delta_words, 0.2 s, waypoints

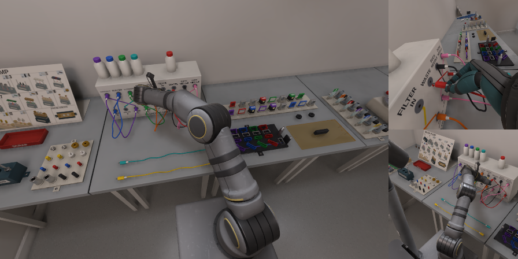R -99 498 623, -9 61 79, 99 17 -2, 0, tips 11 29 106, 14 44 106, 6 37 57. Base. Head -10 51. Camera 675, 0 78 63, 100 0 0

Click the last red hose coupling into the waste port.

R right 4 up 1 away 4t501511497i501493498m500500500
